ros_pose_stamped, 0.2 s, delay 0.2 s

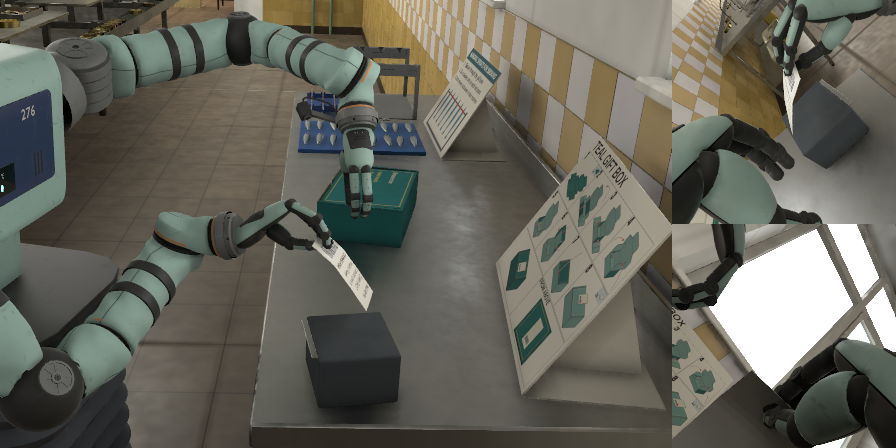R 503 48 194, 91 -2 -42, 42 10 90, 0, tips 12 36 103, 17 42 105, 3 43 105. L 517 197 195, 0 0 -100, -40 91 0, 40, tips 13 -13 105, 18 -66 105, 3 -65 105. Base. Camera 695 -861 610, -17 91 -39, 98 20 3
right_pose: {position: {x: 0.5033, y: 0.0480, z: 0.1935}, orientation: {x: 0.569, y: 0.622, z: 0.356, w: 0.403}}
right_gripper: {position: 0.0000}
right_thumb: {thumb_x: 0.0120, thumb_y: 0.0362, thumb_z: 0.1028}
right_index: {index_x: 0.0172, index_y: 0.0424, index_z: 0.1050}
right_middle: {middle_x: 0.0033, middle_y: 0.0434, middle_z: 0.1046}
left_pose: {position: {x: 0.5174, y: 0.1974, z: 0.1955}, orientation: {x: 0.207, y: -0.978, z: -0.001, w: 0.000}}
left_gripper: {position: 0.0401}
left_thumb: {thumb_x: 0.0126, thumb_y: -0.0128, thumb_z: 0.1047}
left_index: {index_x: 0.0176, index_y: -0.0658, index_z: 0.1055}
left_middle: {middle_x: 0.0033, middle_y: -0.0652, middle_z: 0.1050}
base: {forward: 0.0000, left: 0.0000, turn_left: 0.000}

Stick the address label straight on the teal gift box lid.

right_pose: {position: {x: 0.5028, y: 0.0520, z: 0.1937}, orientation: {x: 0.568, y: 0.622, z: 0.355, w: 0.405}}
right_gripper: {position: 0.0002}
right_thumb: {thumb_x: 0.0185, thumb_y: 0.0623, thumb_z: 0.0877}
right_index: {index_x: 0.0158, index_y: 0.0209, index_z: 0.0928}
right_middle: {middle_x: 0.0044, middle_y: 0.0329, middle_z: 0.0985}
left_pose: {position: {x: 0.5168, y: 0.2014, z: 0.1950}, orientation: {x: 0.207, y: -0.978, z: 0.001, w: 0.001}}
left_gripper: {position: 0.0397}
left_thumb: {thumb_x: 0.0124, thumb_y: -0.0120, thumb_z: 0.1042}
left_index: {index_x: 0.0176, index_y: -0.0657, index_z: 0.1055}
base: {forward: -0.0036, left: 0.0697, turn_left: 0.002}
